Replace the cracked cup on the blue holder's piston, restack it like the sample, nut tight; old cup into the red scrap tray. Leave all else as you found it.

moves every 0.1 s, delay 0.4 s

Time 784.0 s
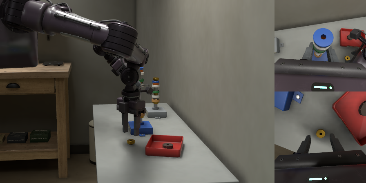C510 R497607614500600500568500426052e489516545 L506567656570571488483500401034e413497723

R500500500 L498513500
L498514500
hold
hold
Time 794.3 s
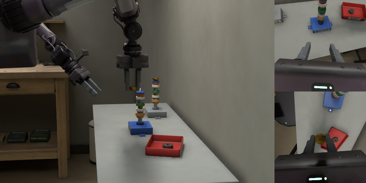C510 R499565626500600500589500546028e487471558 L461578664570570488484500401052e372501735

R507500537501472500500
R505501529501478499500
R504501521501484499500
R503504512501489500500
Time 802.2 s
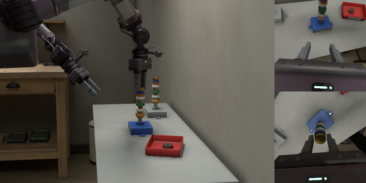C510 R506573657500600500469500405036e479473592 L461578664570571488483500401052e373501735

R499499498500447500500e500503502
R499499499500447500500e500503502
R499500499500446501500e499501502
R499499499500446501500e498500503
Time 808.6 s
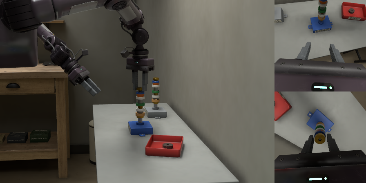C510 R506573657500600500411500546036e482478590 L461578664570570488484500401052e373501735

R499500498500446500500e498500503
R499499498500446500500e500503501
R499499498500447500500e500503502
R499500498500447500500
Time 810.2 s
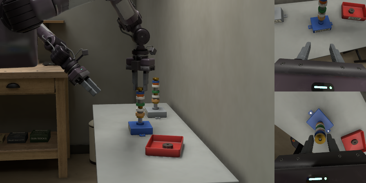C510 R505574657500600500594500465036e479473592 L461578664570570488483500401052e373501735

R499499498500447500500e501504501
R499500498501446500500
R499500498500449500464
R500499499500466500500
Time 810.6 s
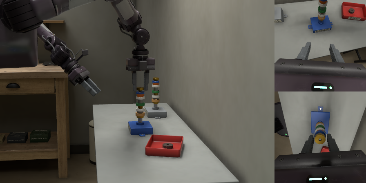C510 R506574657500600500590500544036e479472592 L461578664570570488483500401052e373501735

R499499499500484500500
hold
R499499498500499500500
hold
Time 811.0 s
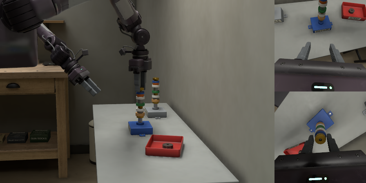C510 R506574657500600500535500594036e477469593 L461578664570570488483500401052e373501735

hold
hold
R499499498500504500500
R499500499500523500500
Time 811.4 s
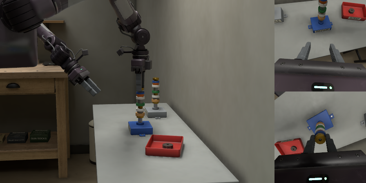C510 R506574657500600500527500596028e477469593 L461578665570571488483500401052e373501735

R499500499500543500500
R499500499500552500500
R499500499500554500500
R499500499500555500500
R499500499501555500500
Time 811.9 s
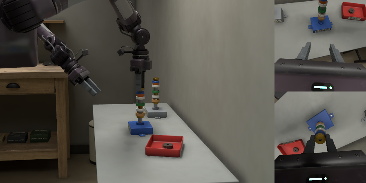C510 R506574657500600500549500587028e478471592 L461578664570570488483500401052e373501735

R499500499501554500500
R499500499500554500500
R499500499500554500500
R499500499500554500500e501507500
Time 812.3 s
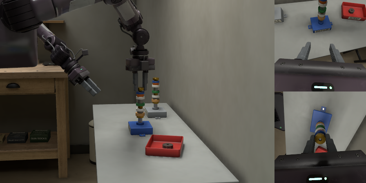C510 R506574657500600500597500524028e482478590 L461578664570570488483500401052e373501735

R499500499500554500500e499500501
R499500499500554499500e499501502
R499500499500554499500e499502502
R499500498500554500500e498499504
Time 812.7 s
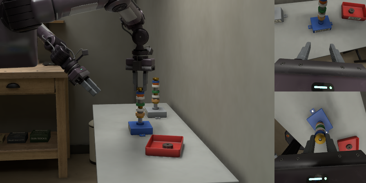C510 R506574657500600500583500445028e483483589 L461578664570570488483500401052e373501735

R499500498500555500500e499500502
R499500498500555500500e499502504
R499500498500554500500e499502503
R499500498500554500500e499502503
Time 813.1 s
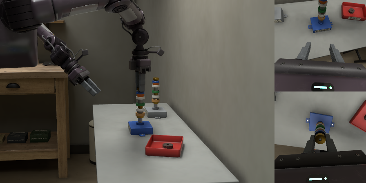C510 R506574657500600500517500401028e483482589 L461578664570570488483500401052e373501735

R499500498500555500500e499503504
R499500498500555500500e499503504
R499500498500554500500e499502503
R499500498500554500500e499503504
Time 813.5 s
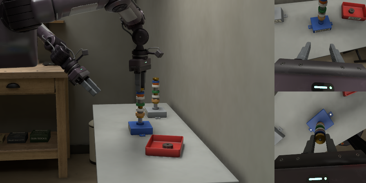C510 R506574657500600500439500421028e483482589 L461578665570571488484500401052e373501735

R499500498500554500500e499503504
R499500498500554500500e498500505
R499500498500555500500
R499500498500555500500e499503504
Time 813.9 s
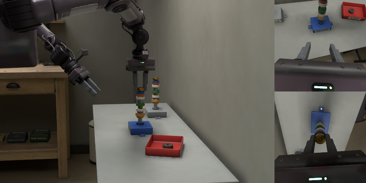C510 R506574657500600500400500491028e484482589 L461578664570570488483500401052e373501735

R499500498500555500500
R499500498500550500500
R499500498500531500500e500507503
R499500498500511500500
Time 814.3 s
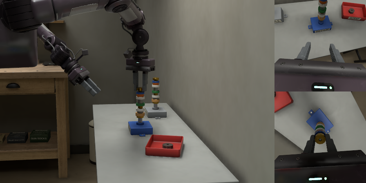C510 R506574657500600500426500567028e484483589 L461578664570570488483500401052e373501735

hold
hold
R499499498500500500510
R499499498500500500508
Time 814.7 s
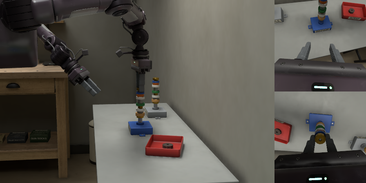C510 R506574657500600500475500597028e484485588 L461578664570570488483500401052e373501735

hold
R499499498500496500500
R499499498500477500500
R499498499500457500500
R499499499500448500500e494488508
R499499499500447500500
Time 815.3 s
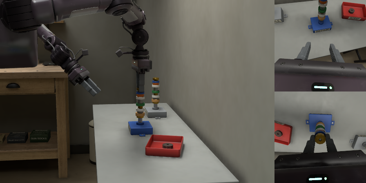C510 R506574657500600500473500596038e484485588 L461578664570570488483500401052e373501735

R499499498500446500500
R499499498500446500500
R500499498500446500500e492487507
R500500498500447500500
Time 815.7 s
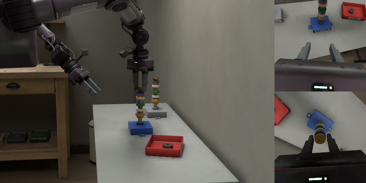C510 R505574657500600500416500555036e483480589 L461578665570570488483500401052e373501735

R499499499500447500500
R499499499501446500500e498498503
R499499498501446500500e502504500
R500500497500447500500e500503502
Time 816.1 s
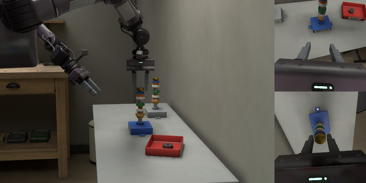C510 R506574657500600499403500477036e480474591 L461578664570570488483500401052e373501735

R500500498500447500500e499502503
R499499499500446500500e499502503
R499499499500446500500e499502502
R499499499500446500500e499502502
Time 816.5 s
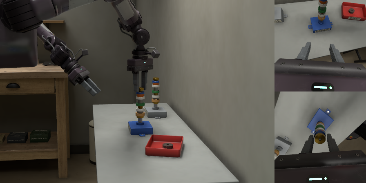C510 R506574657500600500450500413036e479473592 L461578664570571488483500401052e373501735

R499499498501446500500e501503501
R499499498501446500500e500501502
R499500498500446500500e498500504
R499499499500446500500e499503504
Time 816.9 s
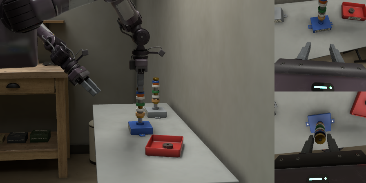C510 R506574657500600499529499404036e479473592 L461578665570570488483500401052e373501735

R499499499500446500500e500504502
R500500498500447500500e500503502
R500499498500447500500e499501503
R499499498500446500500e499501502
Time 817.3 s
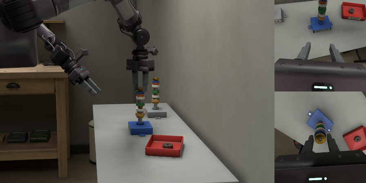C510 R505574657500600500590500456036e479473592 L461578664570570488483500401052e373501735

R498499499500446500500e499501502
R499499499500446501500e499502503
R500499499500446501500
R500500498500450500464
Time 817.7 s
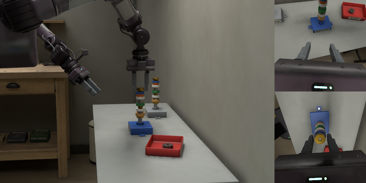C510 R506574657500600500594500535036e479473592 L461578664570571488483500401052e373501735

R499499498501466500500
R499499498501484500500
R499500498500495500500
hold
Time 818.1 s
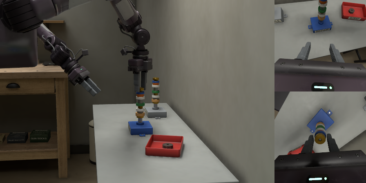C510 R506574657500600500541500591036e478470593 L461578665570570488483500401052e373501735

hold
hold
hold
R499499498500504500500
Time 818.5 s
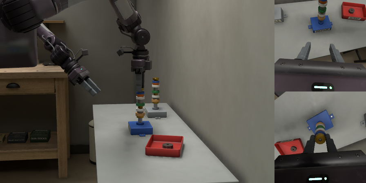C510 R506574657500600500527500596028e477469593 L461578664570570488483500401052e373501735

R499500498500523500500
R499500498500543500500
R499500499500552500500
R499500499500554500500
R499500499500554500500
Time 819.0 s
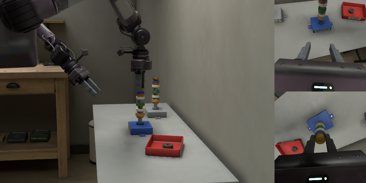C510 R506574657500600500541500591028e478470592 L461578665570570488483500401052e373501735

R499500498500555500500
R499500498500555500500
R499500498500554500500
R499500498500554500500e502512501
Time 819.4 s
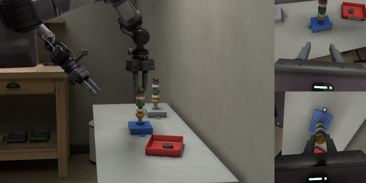C510 R506574657500600500594500534028e481477590 L461578664570570488483500401052e373501735

R499500498500554500500e500506503
R499500498500554500500e499503504
R499500498500554500500e499502503
R499500498500555500500e499503504
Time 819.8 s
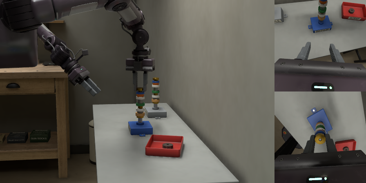C510 R506574657500600500589500454028e483482589 L461578664570570488483500401052e373501735

R499500498500555500500e499502504
R499500498500554500500e499503504
R499500498500554500500e499502503
R499500498500555500500e498502506
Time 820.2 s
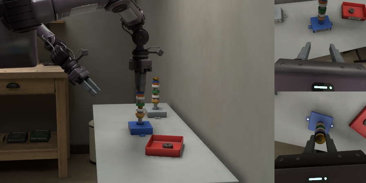C510 R506574657500600500527500404028e484483589 L461578665570570488483500401052e373501735

R499500498499554500500e498502505
R499500498500554500500e498501506
R499500498500554500500e499503504
R499500498500555500500e499503504
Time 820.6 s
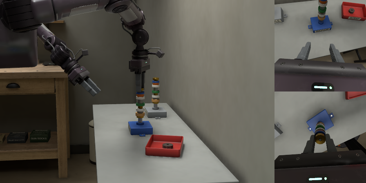C510 R506574657500600500447500415028e484483589 L461578664570570488483500401052e373501735

R499500498500555500500e499502503
R499500498500554500500e498501505
R499500498500554500500e498500505
R499500498500555500500e499503504
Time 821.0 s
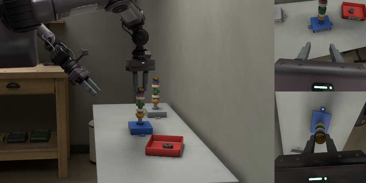C510 R506574657500600500402500481028e484483589 L461578664570570488483500401052e373501735

R499500498500555500500e499503504
R499500499500554500500
R499500499500550500500
R499500498500532500500
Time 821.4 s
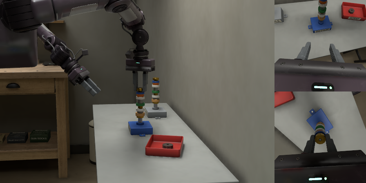C510 R506574657500600500419500559028e484483589 L461578664570570488483500401052e373501735

hold
hold
hold
R499499498500500500510
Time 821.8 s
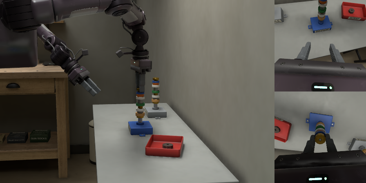C510 R506574657500600500474500597028e484486588 L461578664570571488483500401052e373501735

R499499498500500500508
hold
R499499499500496500500
R499499499500478500500e496493506
R499499498500459500500
R499498498500451500500
R499499498500449500500
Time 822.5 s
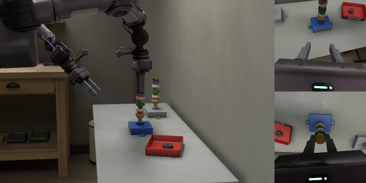C510 R506574657500600500475500597031e484486588 L461578665570570488483500401052e373501735

R499499499500449500500e494488506
R499499499500449500500
R499499499500449500500
R499500498500449500500e493489507
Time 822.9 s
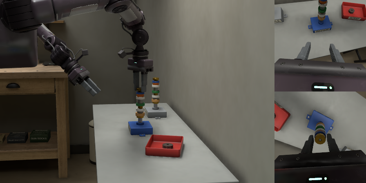C510 R505574657500600500424500565036e483481589 L461578664570570488483500401052e373501735

R500499498500449500500
R500499498500449500500e495494505
R499499498501449500500e500501501
R499500498500449500500e501504501
